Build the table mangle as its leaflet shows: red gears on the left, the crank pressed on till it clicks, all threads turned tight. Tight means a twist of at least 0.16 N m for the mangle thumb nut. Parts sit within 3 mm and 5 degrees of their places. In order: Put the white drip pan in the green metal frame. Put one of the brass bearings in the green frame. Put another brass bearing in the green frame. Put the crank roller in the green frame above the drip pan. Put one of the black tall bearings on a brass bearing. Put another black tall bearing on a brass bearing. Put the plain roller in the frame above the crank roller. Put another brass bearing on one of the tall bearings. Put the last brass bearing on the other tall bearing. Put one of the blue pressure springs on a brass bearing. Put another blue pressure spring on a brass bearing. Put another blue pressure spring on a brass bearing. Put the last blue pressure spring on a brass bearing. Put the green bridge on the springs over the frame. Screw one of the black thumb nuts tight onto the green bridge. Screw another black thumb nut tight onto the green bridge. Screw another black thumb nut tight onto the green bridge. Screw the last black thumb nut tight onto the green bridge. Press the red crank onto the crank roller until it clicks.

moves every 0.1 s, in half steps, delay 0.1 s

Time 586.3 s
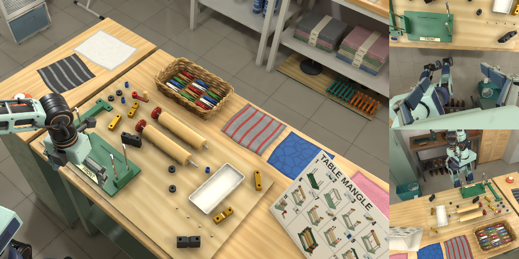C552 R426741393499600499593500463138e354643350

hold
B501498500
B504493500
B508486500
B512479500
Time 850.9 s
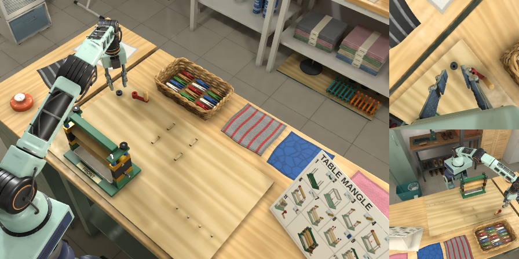C552 R428795536498600498592502539043e421700453

hold
hold
hold
hold
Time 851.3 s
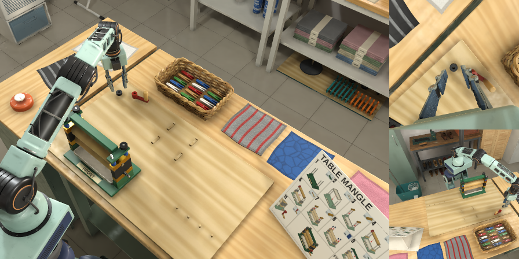C552 R428797536499600499592501539043e421700453

R499514502
R498528503498500499500e503524507
R498538503
R499534502
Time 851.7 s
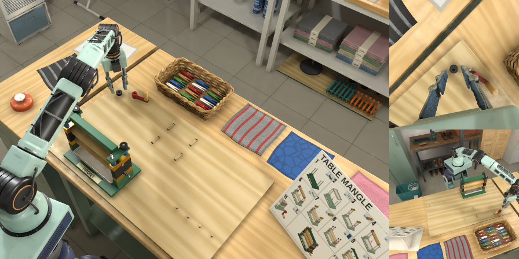C552 R428802537499600498592501539043e421705454

R498526499
R500518500
R500510500
hold
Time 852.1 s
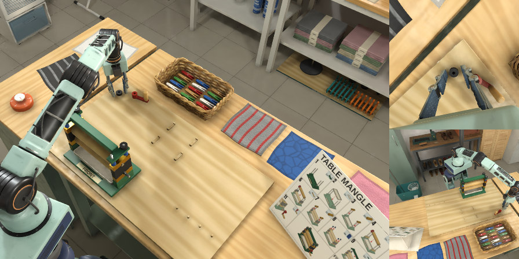C552 R428806537499600498592501539043e421707455

hold
R500500500500500500477
hold
hold
hold
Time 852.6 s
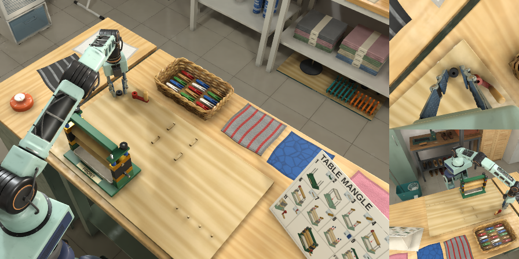C552 R428806537499600498592501539032e421707455

hold
hold
R500500500500500500493
hold
hold
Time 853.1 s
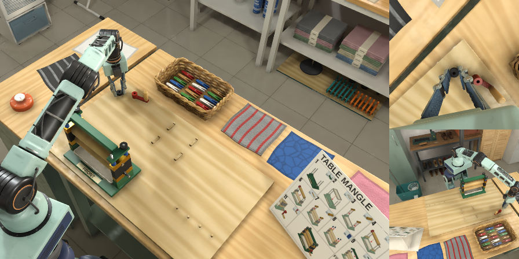C552 R428806537499600498592501539025e421707455

R500500500500500500504
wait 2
R500480500
R501458498
R501432491
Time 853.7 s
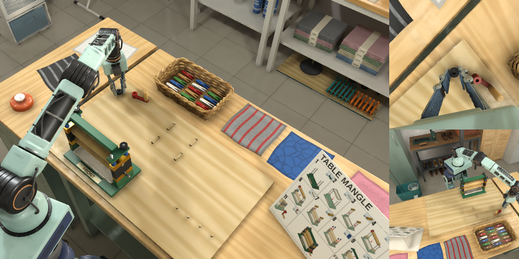C552 R428802537499600499592501539025e421704454

R501414482500498500500
R503406464500496500500
R504412446499494502500
R506420431499494502500
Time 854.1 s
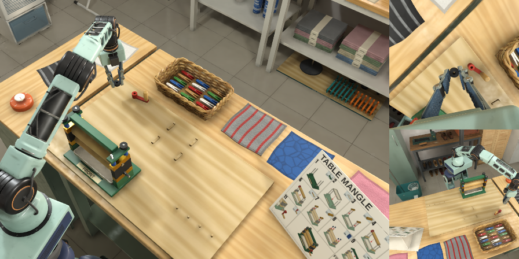C552 R428786531500600499591500541025e422693449

R507428422497494501500
R507438415497494501500
R509444412497492501500e510430422
R509450407497492501500
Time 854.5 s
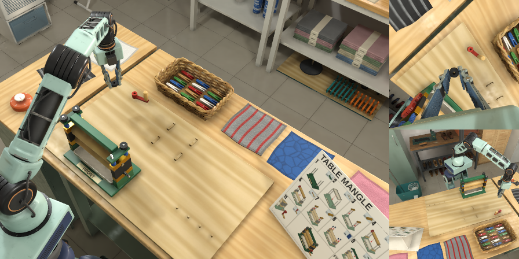C552 R430769512500600500589500547025e425670428

R508454405497492501500
R508456402497490501500
R509462400497490501500
R509466400497492501500
